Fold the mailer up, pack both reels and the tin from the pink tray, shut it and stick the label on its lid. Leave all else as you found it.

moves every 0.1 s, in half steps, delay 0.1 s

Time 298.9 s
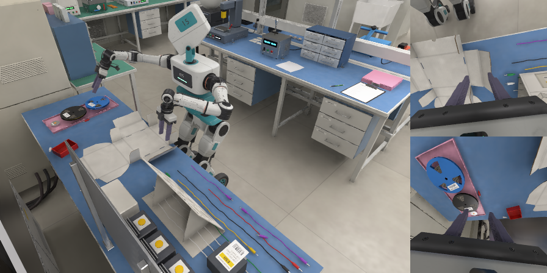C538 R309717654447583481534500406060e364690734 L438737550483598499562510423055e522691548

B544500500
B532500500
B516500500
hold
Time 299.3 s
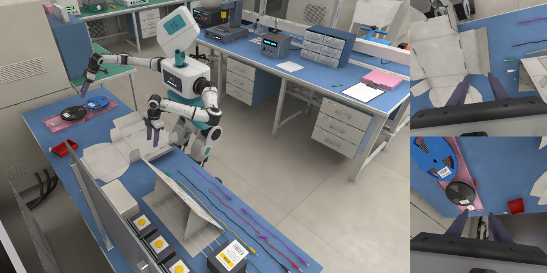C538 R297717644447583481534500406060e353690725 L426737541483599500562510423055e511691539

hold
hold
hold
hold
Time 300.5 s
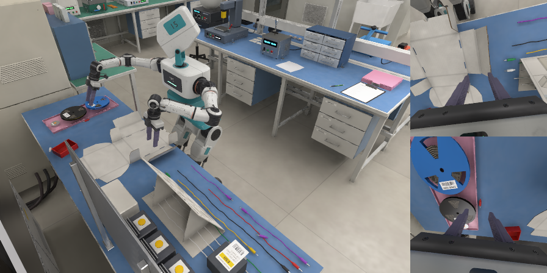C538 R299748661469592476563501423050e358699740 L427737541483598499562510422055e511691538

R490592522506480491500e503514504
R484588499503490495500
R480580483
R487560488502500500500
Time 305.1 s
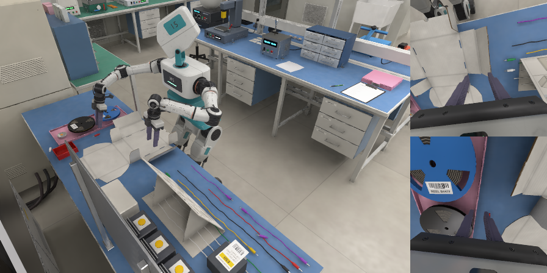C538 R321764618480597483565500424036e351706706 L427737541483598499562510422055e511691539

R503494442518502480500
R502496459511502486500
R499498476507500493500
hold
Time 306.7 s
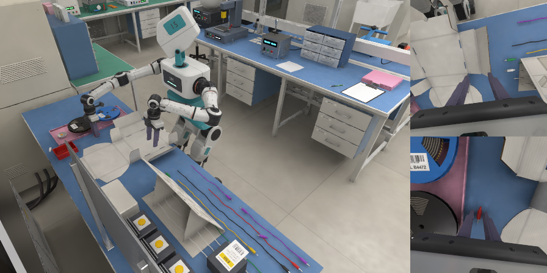C538 R320774606496600497564500423027e359704674 L427737541483598499562510423055e511691539

R500500500
R500500500500500500497
hold
R500500500500500500497
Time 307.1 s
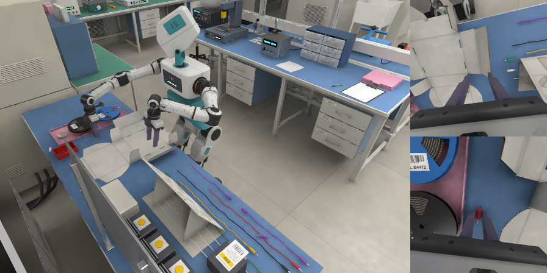C538 R320774606496600497564500424021e359705674 L427737541483598499562510422055e511691538

hold
R500500500500500500497
hold
R500500500500500500497
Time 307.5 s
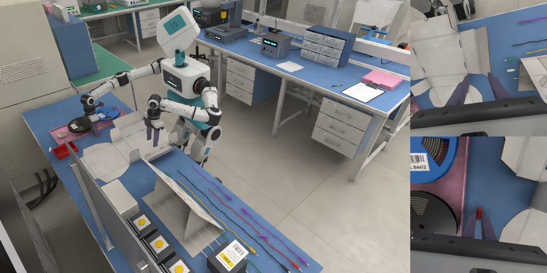C538 R320774606496600497564500424015e359705674 L427737541483598499562510422055e511691538

hold
R500500500500500500497
hold
R500498500500504500500
R500490498498518500500
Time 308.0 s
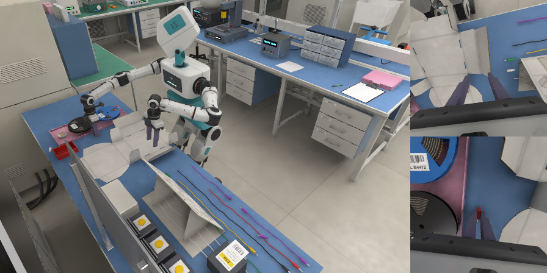C538 R320774606496600497564500423011e359705674 L427737541483598499562510422055e511691538

R497480496498536500500
R495484495498552498500
R496494491495562497500
R496500491495568497500
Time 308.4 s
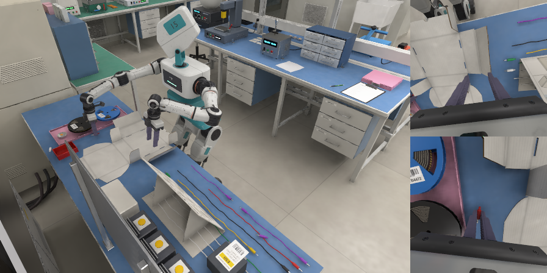C538 R319771605496600496543499410011e360704673 L427737541483598499562510422055e511691539

R496500493496570499500
R496500491496570499500
R494500491496568499500
R494500491496568499500
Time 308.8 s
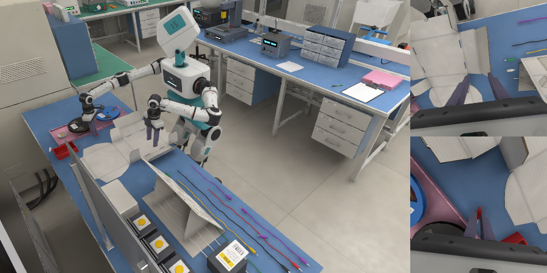C538 R318771603495600495485494401011e361704670 L427737541483598499562510422055e511691539

R496500491494570499500
R495502493496568499500
R495504493495564497500e507496486
R496508493496554499500e504496491
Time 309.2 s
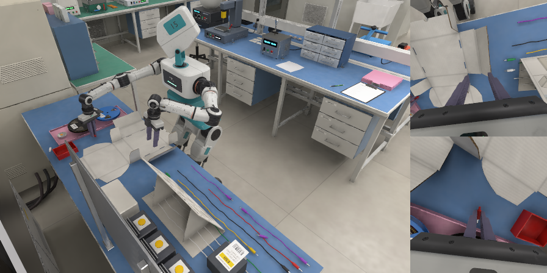C538 R317771602494600495443492418011e363704668 L427737541483598499562510422055e511691539

R495514495498540498519
R498512498498522498500
hold
hold
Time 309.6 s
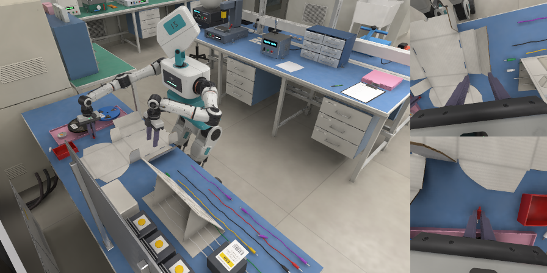C538 R316773601494600494420492440013e364704666 L427737541483598499562510422055e511691539

hold
hold
hold
hold
R500464498500498500500 L492502530500500500495
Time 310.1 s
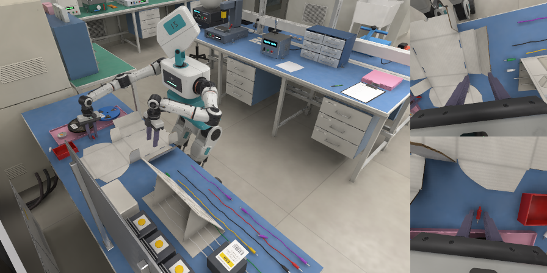C538 R316773601493600494420491440030e364704666 L427737541483598499562510422055e511691539

R502432498500492502506 L481504561500500500490
R505432493504470507500 L477504572
R508452488506448511513 L479506569502500502485
R510462480507432515500 L479506569
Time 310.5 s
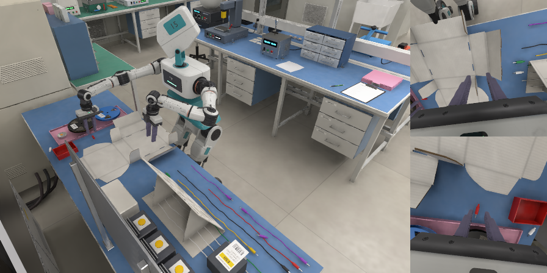C538 R317760599490599494436489424043e363699667 L423738555482598499562511423040e505691538

R512466477507422517507 L479506571502500500495
R512470477507418517500e492482512 L477504572
R512472477507418517507 L479506569502500502495e456492507
R514470477507418517500 L479504569e460492506
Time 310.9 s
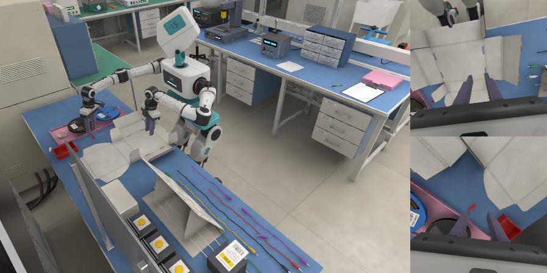C538 R320753594481598491493489401057e361695669 L418739571482598500563511423030e495691539

R515470475507418517507 L479504569500502502495e453490509
R515474475509418517500 L479506569e447496512
R515476475511418516507 L479506569502500500495e446496515
R517478474513420516500 L479504569
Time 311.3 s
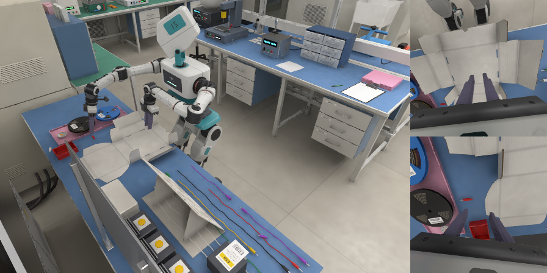C538 R323748589476596484547497412071e360693671 L414740585482598500562512422020e487690541

R519480474516420517508 L477504570502500502495
R519484474518420517500 L479506569
R521486473518420517507 L479506571502500502495
R522488475520420518500 L479504571
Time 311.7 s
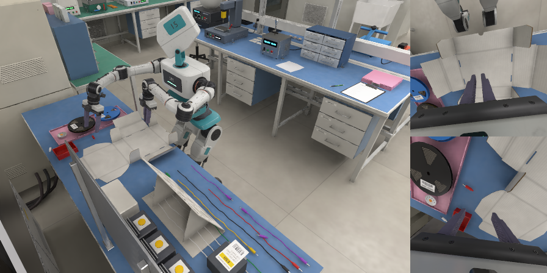C538 R328743582475595481591517463086e362691668 L408741602481598501562513423010e471689547

R521488473520420518507 L479504569500500500497
R521488473520420518500 L479504569
R521490473520420518507 L479504569502502502495
R518492476520428517500e515486485 L480504563
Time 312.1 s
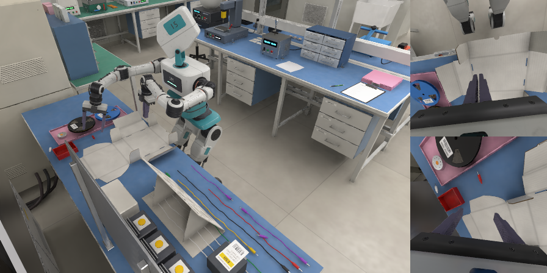C538 R332741577473594479591531526100e365689663 L404742617481598501562513423000e458688555

R516492478517438513500 L484504554
R511492486510456510500 L489504537
R507496493505474507500 L492502522
L496500509
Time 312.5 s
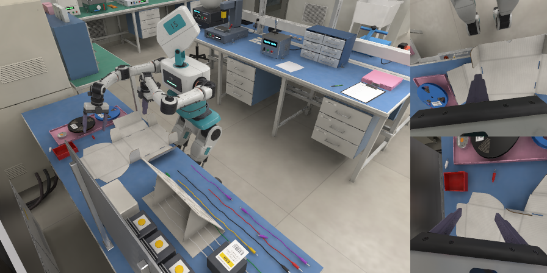C538 R335739573473594479574534558100e367687661 L401743626481598502562514422000e452687561

hold
hold
B495500500
B483500500
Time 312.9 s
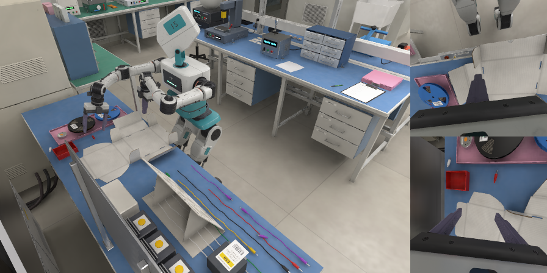C538 R335739573473594479573535558100e367687661 L401743626481598502562514422000e452687561

R502498502500500500500 B468500500
B455500500
B450500500
B452500500
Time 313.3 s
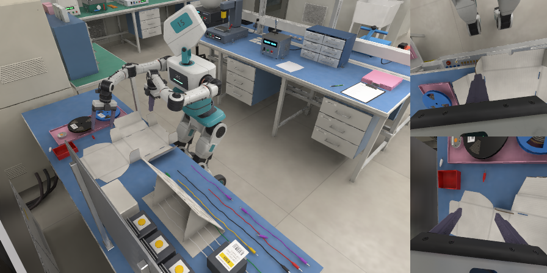C538 R349739585473594479573534559100e381687673 L415743638481598502562514422000e466687573

B462500500
B477500500
hold
hold
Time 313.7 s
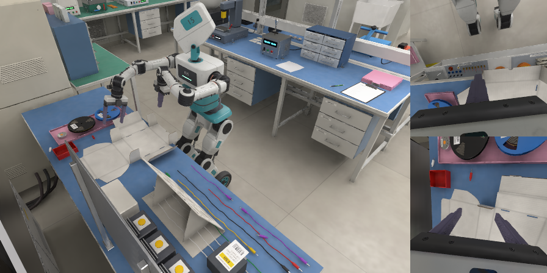C538 R358739593473594478573535558100e390687680 L424743646480598502561514422000e475687580

hold
hold
hold
hold
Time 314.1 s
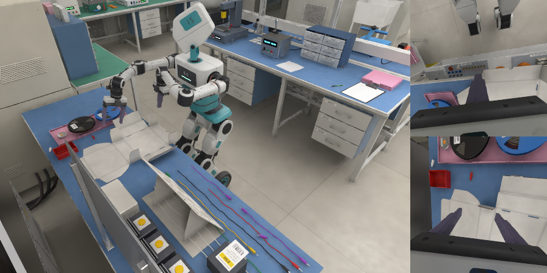C538 R357739592473594479573534558100e389687680 L423743645481598502561514422000e474687580

R500536500 L500528500
R500570500 L500556500
R498586500 L498566500500498500500
R498582500500498500500 L496560501
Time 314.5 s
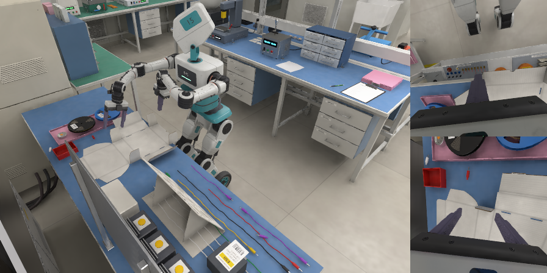C538 R357749592473594479574534558100e389691680 L423751645481598502562514423000e474691579

R502578500 L494548499
R502572500 L491538494
R500562500 L490530490
R500548500e502518500 L487522488
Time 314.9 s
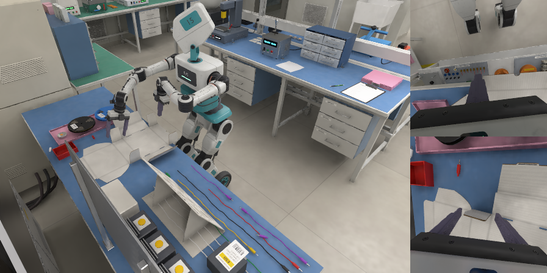C538 R357766592473594479573534559100e388700681 L421761644481598502562514423000e474697580

R500528500 L486510489
R502524498 L483502487
L481490485498500502500
L478478484495498507500
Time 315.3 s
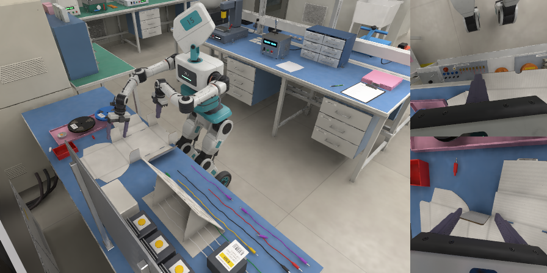C538 R357768592474594479573533559099e389702680 L418763642480598502562514423000e475699579

L473472477492498510500
L466472470488498513500e502472498
L458476463487496515500e502474498
L453484456487496515500e500484500
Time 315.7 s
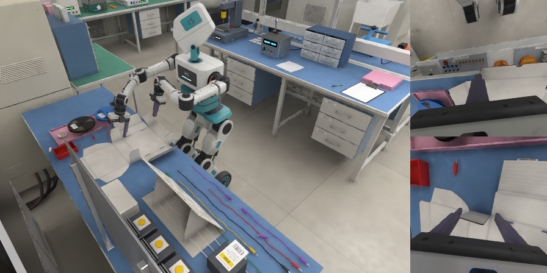C538 R357768592474594479573533559099e389702680 L412756637471596494562514423000e474693579

L450494455487496517500e504488497
L455502456485496517500
L457504458485496517500
L458504461485496517500
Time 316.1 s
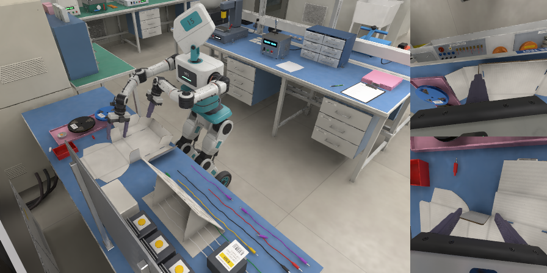C538 R357768592474594479573533559099e389702680 L404754630461591485562514423000e475691579

L463506467487496517500
L468510472489496514500
R502514498 L480520480493498507500
R502502500498500500493 L487526488
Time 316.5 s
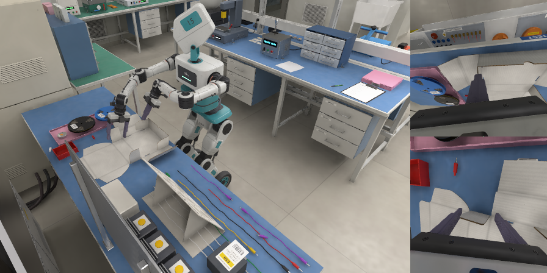C538 R357768592474594479573533559099e389702680 L396755623451584476562514423000e474692579

R512476510 L497524494
R525450522502500498489
R527444525507500493500
R531454524510500488490
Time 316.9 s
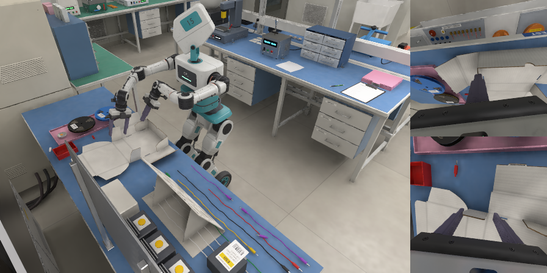C538 R361761596475595480574532560089e387699683 L395755622450583476562515423000e474693579

R532462526511498486500e496474503
R536474530513496485487e500474502
R538484529515496485500e504484497
R541494531515496483493
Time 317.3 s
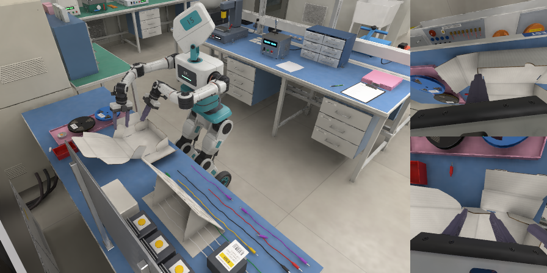C538 R367753601484598487575521563068e386693684 L395755623450583476562515423000e474692579

R539500531515496483500
R537508531515496483500
R541516531513496483500
R538522529511496486500
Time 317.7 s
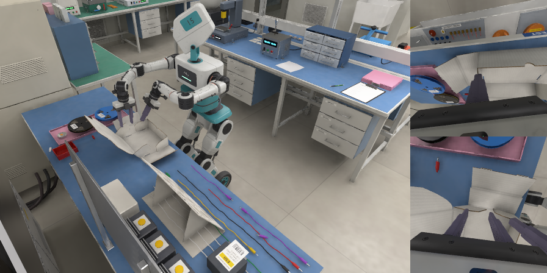C538 R375752607495600496574507567061e386693684 L395755623450583476562515423000e474693579

R534528526
R526532519
R517536513 L504514501
R507536507 L507506503
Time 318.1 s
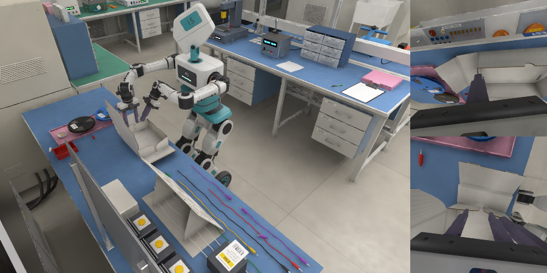C538 R382756612499600499574502568060e384696687 L395755623450583476562515423000e474693579

R500530502 L520484510503500493500
R498526500504500497500 L539462513506500491500
L555460489511502486500e535472471
L570476460515504481500e563482449
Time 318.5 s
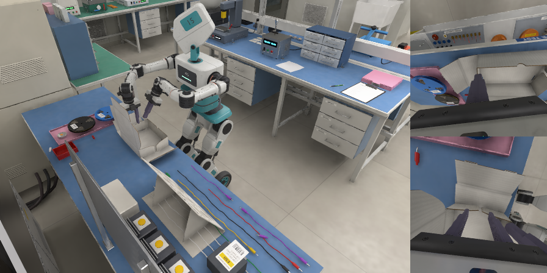C538 R383757613499600499574501568059e384697688 L404749623456587480562514423000e478689576

L577488436517504480500e586494438
L578492421517504480500
L570492409515502483500
L563492398513502485500
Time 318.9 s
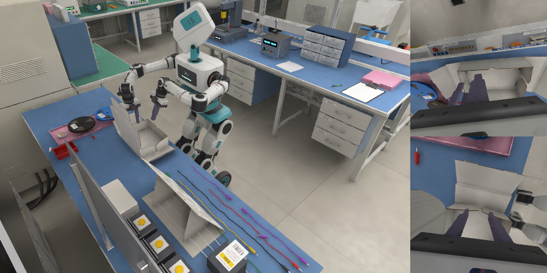C538 R383757613499600499574501568059e384697688 L418746610466593490562515423000e493688566

L560492388512502489500
L557494385511502492500
L555494385511502492500e589500487
L555492385511502492500
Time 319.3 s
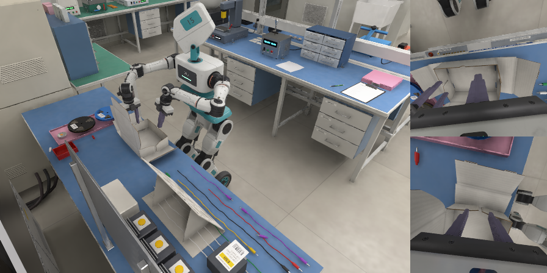C538 R383757613499600499574501568059e384697688 L432744586472596500561518423000e517691558

L555490385509502492500
L553496386509502492500
L543506386511502496500
L534516385514502499500
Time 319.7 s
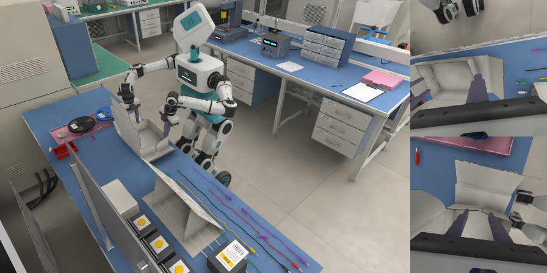C538 R383757613499600499574501568059e384697688 L444742561477597508561521424000e532692557

L525530387517502503500e502512500
L516544393520502506500e487514498
L503560412520502508500
L490572437518500511500
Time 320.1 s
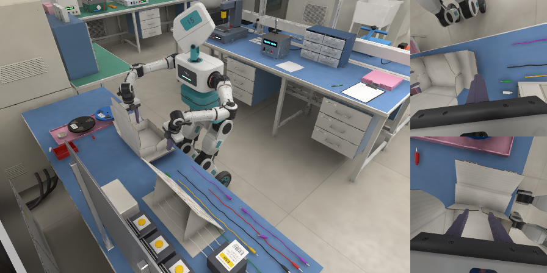C538 R383757613499600499574501568059e384697688 L450751536473593525558537428000e531697557

L480580469514500511500
L476580491513500512500
L478558500508500509500
L486534501505498503500
